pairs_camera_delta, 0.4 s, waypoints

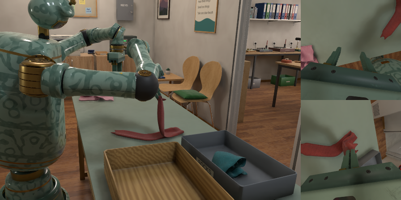R 31 -21 1130, 38 86 33, 91 -41 1, 2. L -163 -118 1334, -2 96 28, -20 27 -94, 60. Base. Camera 469, 2 -96 -28

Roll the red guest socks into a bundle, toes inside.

R: position x=-20 y=+17 z=+3 rotation rx=+1.5 ry=+2.2 rz=+0.9 grip=+2 | L: position x=+0 y=+0 z=+0 | base forward=+0 left=+0 turn_left=+0.0
